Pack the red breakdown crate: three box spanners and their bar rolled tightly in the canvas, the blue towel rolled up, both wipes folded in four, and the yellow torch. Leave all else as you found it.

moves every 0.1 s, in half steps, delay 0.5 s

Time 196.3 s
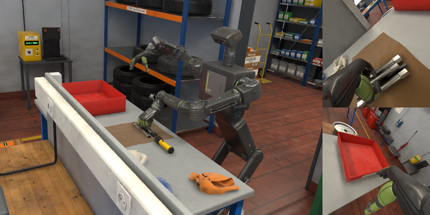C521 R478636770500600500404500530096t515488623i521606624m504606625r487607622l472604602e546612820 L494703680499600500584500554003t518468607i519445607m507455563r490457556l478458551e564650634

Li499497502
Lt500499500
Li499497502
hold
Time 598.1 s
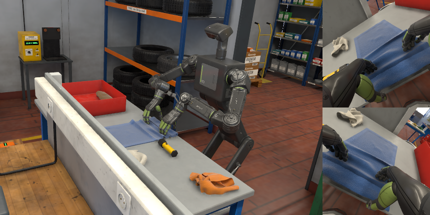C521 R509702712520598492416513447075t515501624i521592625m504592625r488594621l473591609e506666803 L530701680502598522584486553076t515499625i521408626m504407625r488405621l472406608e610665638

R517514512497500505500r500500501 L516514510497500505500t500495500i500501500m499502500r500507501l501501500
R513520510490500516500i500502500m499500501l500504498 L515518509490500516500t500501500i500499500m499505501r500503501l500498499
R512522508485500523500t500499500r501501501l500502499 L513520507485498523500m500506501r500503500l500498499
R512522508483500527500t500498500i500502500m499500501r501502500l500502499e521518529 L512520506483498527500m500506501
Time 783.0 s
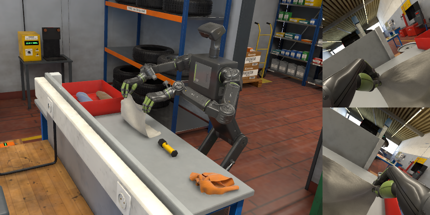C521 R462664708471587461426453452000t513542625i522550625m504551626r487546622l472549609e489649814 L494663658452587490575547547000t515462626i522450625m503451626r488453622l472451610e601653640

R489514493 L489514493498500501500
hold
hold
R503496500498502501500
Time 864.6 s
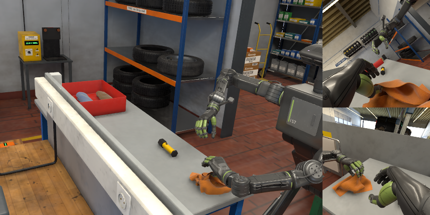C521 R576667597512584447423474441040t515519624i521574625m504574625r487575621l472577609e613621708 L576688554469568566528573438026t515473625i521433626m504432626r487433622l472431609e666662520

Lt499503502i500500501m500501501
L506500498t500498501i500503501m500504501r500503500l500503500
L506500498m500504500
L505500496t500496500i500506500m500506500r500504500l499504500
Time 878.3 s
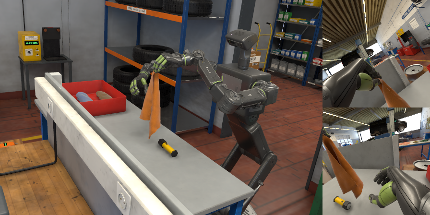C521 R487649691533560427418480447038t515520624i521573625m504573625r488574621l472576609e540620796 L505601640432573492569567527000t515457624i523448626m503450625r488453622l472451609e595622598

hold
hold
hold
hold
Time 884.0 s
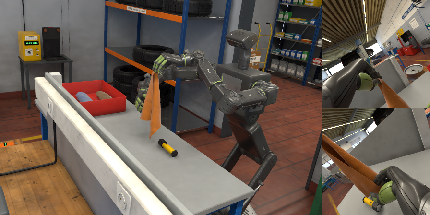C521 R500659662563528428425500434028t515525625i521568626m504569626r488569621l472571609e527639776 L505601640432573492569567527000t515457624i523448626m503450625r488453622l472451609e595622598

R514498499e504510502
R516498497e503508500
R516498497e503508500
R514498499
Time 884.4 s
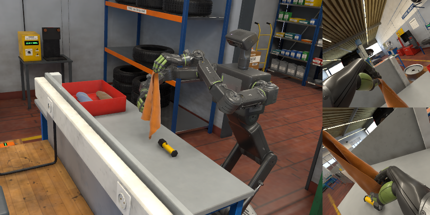C521 R503660661563528428425500434028t515525625i521568626m504569626r488569621l472571609e528640776 L505600640432573492569567527000t515457624i523448626m503450625r488453622l472451609e595622598

R510498500
hold
hold
hold
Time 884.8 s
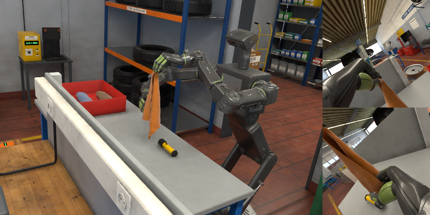C521 R505660661563528428425500434028t515525625i521568626m504569626r488569621l472571609e529642777 L505600640432573492569567527000t515457624i523448626m503450625r488453622l472451609e595622598

Rt500502500i500498500m500498500l500499500
R503496497r500498500l500498500
Rt500503500r500500501l500499500
Rt500505499i500498499m500499499r500493500l500493500e501514494
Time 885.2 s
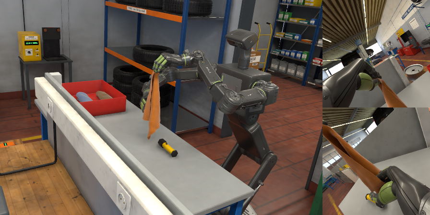C521 R507660660563528428425500434028t515525625i521568626m504569626r488569621l472571609e529643778 L505601640432573492569567527000t515457624i523448626m503450625r488453622l472451609e595622598

R502498499t501509498i500496499m500497499r500493500
Rt500504499i500498500m500498500r500493500l500494500
R502496499t501511497i500494499m500497499
Rt502518493i500490497m500495498
Rt500501500i500499500m500499500r500499500l500499500
Rt500504499i500498500m500498500r500498500l500498500
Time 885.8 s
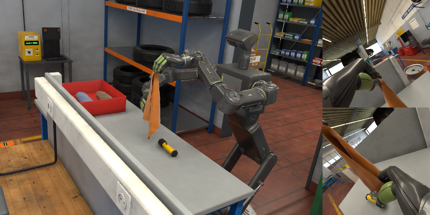C521 R507660660564528428425500434022t515529624i521566625m504566625r488566622l472567609e530643777 L505601640432573492569567527000t515457624i523448626m503450625r488453622l472451609e595622598

Rt499490503i500504501m500502501
Rt499491503i500502501m500500501r500503500l500503500
Rt499492503r500502500l500502500
R502498499t500498501m500500501r500499500l500499500
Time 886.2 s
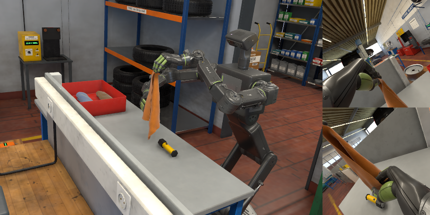C521 R507660660564528428425500434001t517543620i521558623m504562624r488561622l472563609e530644777 L505600640432573492569567527000t515457624i523448626m503450625r488453622l472451609e595622598

Rt501509498i500496499m500498499r500496500l500496500
Rt500504499i500498499m500499499r500496500l500496500
Rt501511497i500495499m500497499
R503498497t499497502i500499501m500497501r500501500l500501500
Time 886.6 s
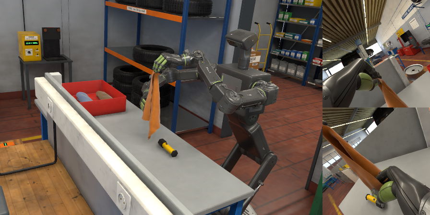C521 R507660660564528428425500434013t515534624i521562625m504563625r488561622l472563609e530644777 L505600640432573492569567527000t515457624i523448626m503450625r488453622l472451609e595622598

Rt500503499i500499500m500499500r500499500l501500500
Rt499494502i500502501r500500499
Rt500498501i500500501m500499500r500499500l500499500
Rt500499500i500500501m500499500r500497500l500497500
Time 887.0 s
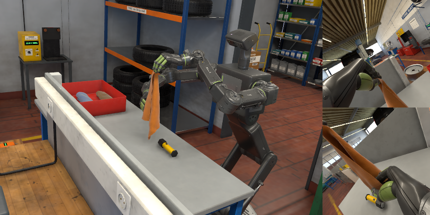C521 R507660660564528428425500434007t516538623i521559624m504562625r488558622l472560609e529644777 L505601640432573492569567527000t515457624i523448626m503450625r488453622l472451609e595622598

R502496499t501509497i500495498m500497499
Rt500503499i500497499m499500500r500496500l500496500
Rt501508498i500494498m500499500r500498500
Rt501512496i500492498m500497499
Rt501514494i500492497
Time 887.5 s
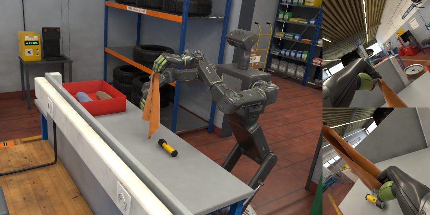C521 R507660660564528428425500434007t515538624i521559625m504560625r488557621l473560609e529644777 L505601640432573492569567527000t515457624i523448626m503450625r488453622l472451609e595622598

Rt502521490i499488495m500494497
Rt502522489i499486494r500499500
Rt502523489m500493497
hold
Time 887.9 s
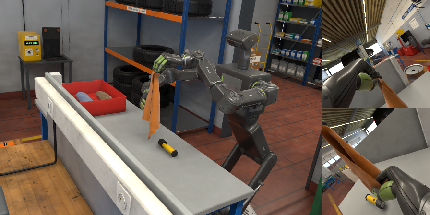C521 R506660660564528428425500434001t516542623i521556625m504559625r488553622l472555609e529644777 L505601640432573492569567527000t515457624i523448626m503450625r488453622l472451609e595622598

hold
Rl500499500
hold
hold
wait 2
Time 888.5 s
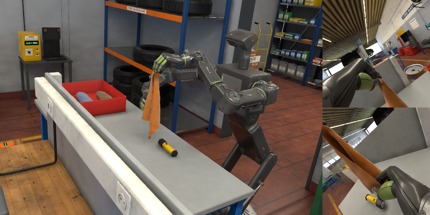C521 R506660660564528428425500434000t517543623i522556625m503558625r488552622l472555609e529644777 L505601640432573492569567527000t515457624i523448626m503450625r488453622l472451609e595622598

hold
hold
hold
hold
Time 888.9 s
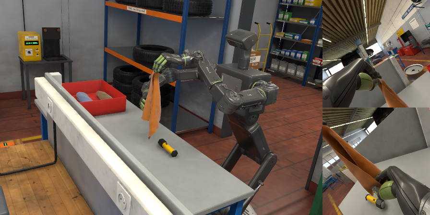C521 R506660660564528428425500434000t516545622i522556625m503555624r488552622l472554609e529644777 L505601640432573492569567527000t515457624i523448626m503450625r488453622l472451609e595622598

R502472499506504513500 L518498480500498500500
R502446499511508527500 L531500462502496499500
R503434500514508533500 L537500454502494499500
R506438501512508531500 L537500457500494497500
R503438500512510531500 L534500457500496497500
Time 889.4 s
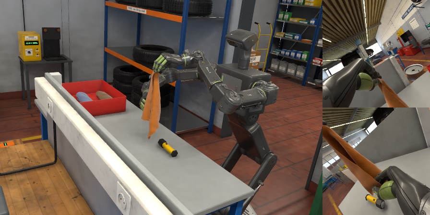C521 R506660660564528428425500434000t516545622i522556625m503555624r488552622l472554609e529644777 L505601640432573492569567527000t515457624i523448626m503450625r488453622l472451609e595622598

R501440502512510531500 L533500458502496499500
R502444499514510530500 L532504461503494497500e530506473
R503450497514512530500 L534510462502494496500e529502476
R505456493514512530500 L534512462500494497500
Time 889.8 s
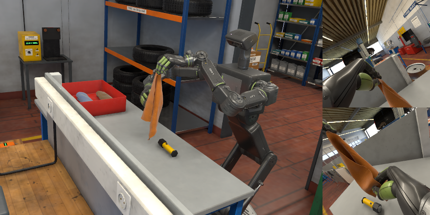C521 R506652660555542428423492437000t516545622i522556625m503555624r488552622l472554609e528635779 L510601634433574491569566529000t515457624i523448626m503450625r488453622l472451609e599624593

R506462492514512530500 L533518465500494497500
R507468489513514528500 L530522468502494496500
R507472489511516530500e492478481 L530526470502496496500
R507476489511516530500e491478476 L530528470503496497500
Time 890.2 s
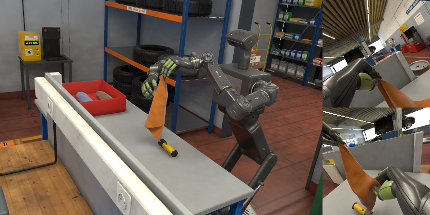C521 R505640660538560430422480441000t516545622i522556625m503555624r488552622l472554609e528623780 L517602625435575489569565532000t515457624i523448626m503450625r488453622l472451609e605625588

R508476488513514528500 L530528470503494497500
R508476488513514528500 L530526470502494496500
R508478488513516528500 L531528472502494496500
R508478488513516528500 L531528472502494496500
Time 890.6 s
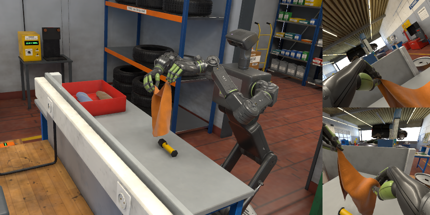C521 R505633659517573434422469446000t516545622i522556625m503555623r488552622l472554609e527616778 L524606617437577487569563536000t515457624i523447626m503450625r488453622l472451609e611628583

R508478488513514528500 L529528472502494496500
R508478488513514528500 L529528472502496496500
R508482488512514524500 L528524474500496497500e540510486
R506488492507510515500 L519514485502496499500
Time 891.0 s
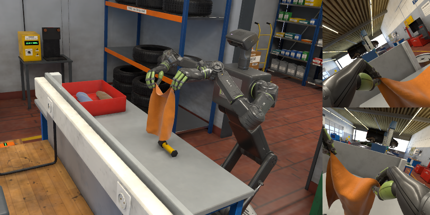C521 R505628656492580441424457451000t516545622i522556625m504555623r488552622l472554609e525612773 L530613610439578486569561539000t515457624i523447626m503450625r488453622l472451609e619632579

hold
hold
L501498504
hold
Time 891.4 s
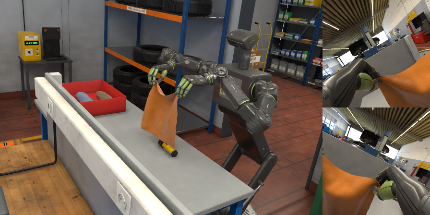C521 R505624654469581451429446455000t516545622i522556625m504555623r488552622l472554609e523607764 L536620604442580485569558543000t515457624i523447626m503450625r488453622l472451609e627636576

L503498500
R503496500 L503498497
hold
L502498499
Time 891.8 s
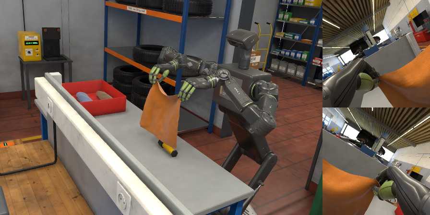C521 R505623653461581455431443456000t516545622i522556625m504555623r488552622l472554609e522605760 L538622602443581485569557544000t515457624i523447626m503450625r488453622l472451609e630637575

hold
hold
hold
B500499500
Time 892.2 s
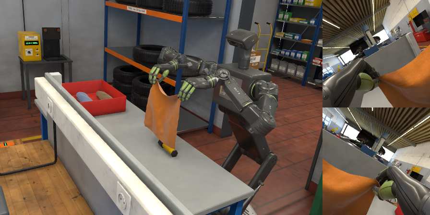C521 R505623653462581455431443456000t516545622i522556625m504555623r488552622l472554609e522605760 L538622602443581484569557544000t515457624i523447626m503450625r488453622l472451609e630637575

B500494500
B499484500
B498473501
B497463501
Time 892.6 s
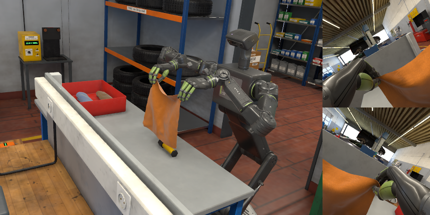C521 R505623653462581455431443456000t516545622i522556625m504555623r488552622l472554609e522605760 L538622602443581484569557544000t515457624i523447626m503450625r488453622l472451609e630637575

B497454500
B497447500
B496444501
B496442502
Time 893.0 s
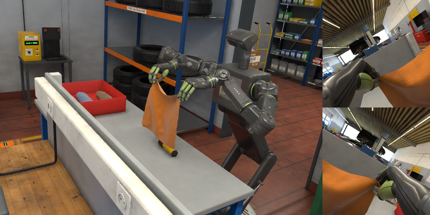C521 R505622654461581455431443456000t516545622i522556625m504555623r488552622l472554609e521605763 L537622603443581485569557545000t515457624i523447626m503450625r488453622l472451609e629637577

B496441501
B496442501
B496446501
B497451501
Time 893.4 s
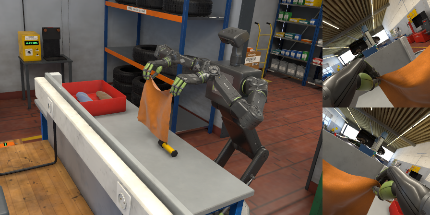C521 R495622673462581455431443456000t516545622i522556625m504555623r488552622l472554609e511605780 L528622621443581484569557544000t515457624i523447626m503450625r488453622l472451609e619637594

B498460501
B498469501
R508498491 B498478500
R508498494501500502500 B499489500
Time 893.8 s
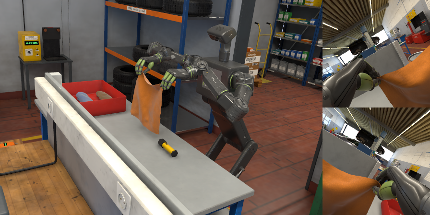C521 R483623695462581455431443456000t516545622i522556625m504555623r488552622l472554609e499605802 L516622643443581484569557545000t515457624i523447626m503450625r488453622l472451609e608637617

hold
hold
hold
hold
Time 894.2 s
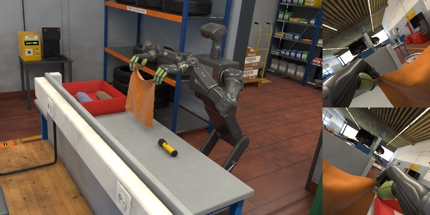C521 R473623711462581454431443456000t516545622i522556625m504555623r488552622l472554609e489605817 L506622660443581484569557545000t515457624i523447626m503450625r488453622l472451609e599637633

hold
hold
hold
R503496500
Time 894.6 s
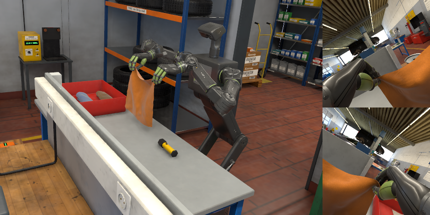C521 R473623713462581455431443455000t516545622i522556625m504555623r488552622l472554609e488605819 L506622661443581484568557545000t515457624i523447626m503450625r488453622l472451609e598637635

hold
R503498500
hold
hold
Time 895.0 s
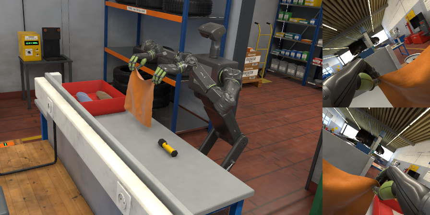C521 R472623713462581455431443455000t516545622i522556625m504555623r488552622l472554609e488605820 L505622662443581484569557545000t515457624i523447626m503450625r488453622l472451609e598637635

hold
hold
hold
hold
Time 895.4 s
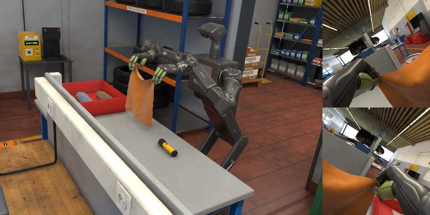C521 R472623713462581455431443455000t516545622i522556625m504555623r488552622l472554609e488605820 L506622662443581484569557545000t515457624i523447626m503450625r488453622l472451609e598637635

hold
R504500505 L505498503
R513510513502500496500 L516506510502500496500
R525522524503500495500 L527516517503500495500
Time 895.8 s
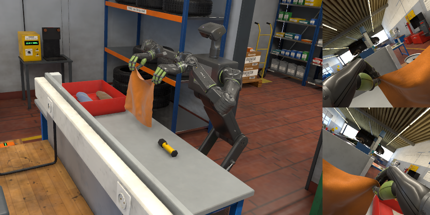C521 R472623713462581455431443455000t516545622i522556625m504555623r488552622l472554609e488605820 L506622662443581484569557545000t515457624i523447626m503450625r488453622l472451609e598637635

R528526529505500493500 L532518520505500493500
R530528530505500493500 L535518523505500493500
R528526529505500493500 L532518523504502492500
R527528530504502492500 L530520522504502492500
R527528527504502492500 L532520520505500493500
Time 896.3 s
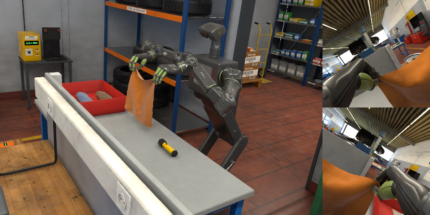C521 R473624714463581455431444455000t516545622i522556625m504555623r488552622l472554609e488606821 L507623662444582484569556545000t515457624i523447626m503450625r488453622l472451609e598637635

R525528524505500493500 L530520517505500493500
R519528520505500493500e504502512 L523520515505500493500
R511526514503500495500 L515520509503500495500
R503526507 L507522505
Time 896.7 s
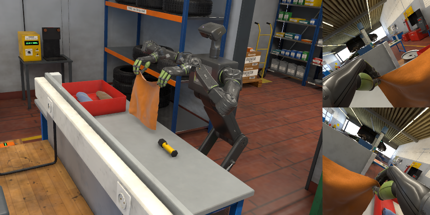C521 R480630720467585458428449453000t516545622i522556625m504555623r488552622l472554609e489608825 L514627667448585487572551547000t515457624i523447626m503450625r488453622l472451609e600638635

R497528500502500499500 L497524500500500497500
R489524493 L489524493
R483522488 L483524488
R480520488 L480522485500500503500
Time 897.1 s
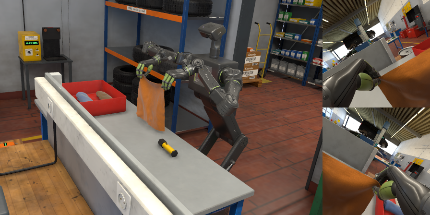C521 R485637726471588461425454452000t516545622i522556625m504555623r488552622l472554609e490609828 L520632671452587490575546548000t515457624i523447626m503450625r488453622l472451609e602640635

R480520485500500503500 L479520486e508510501
R477518485498500504500 L477518485497500503500
R477516485497500503500 L477514485
R476514486497500503500 L477516485498500504500
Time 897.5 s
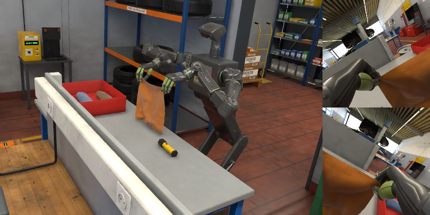C521 R484643726473588462424456452000t516545622i522556625m504555623r488552622l472554609e489612828 L519637671454588491576544548000t515457624i523447626m503450625r488453622l472451609e603642635

R476516483498500504500 L476516486
R477518485498500504500 L477518485498500504500
R477520485497500503500e497508490 L477520485498500504500
R477522485497500503500 L477522485498500504500
